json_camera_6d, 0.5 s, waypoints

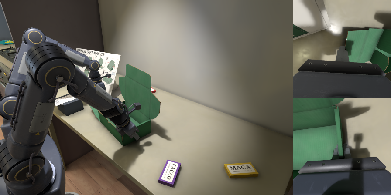R -51 179 907, 37 62 69, 59 42 -69, 10. L -272 28 1191, 18 95 26, 57 12 -82, 0. Base. Camera 599, -2 -89 -46
{"right": {"position": [-0.051, 0.179, 0.907], "rotation": [0.721, -0.660, 0.211, 0.586, 0.418, -0.694], "gripper": 0.010}, "left": {"position": [-0.272, 0.028, 1.191], "rotation": [0.806, -0.290, 0.517, 0.566, 0.117, -0.816], "gripper": 0.000}, "base": [0.000, 0.000, 0.000]}

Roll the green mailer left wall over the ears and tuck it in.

{"right": {"position": [-0.048, 0.186, 0.908], "rotation": [0.691, -0.693, 0.204, 0.582, 0.366, -0.726], "gripper": 0.009}, "left": {"position": [-0.246, 0.037, 1.152], "rotation": [0.810, -0.286, 0.512, 0.514, -0.074, -0.854], "gripper": 0.040}, "base": [0.000, 0.000, 0.000]}
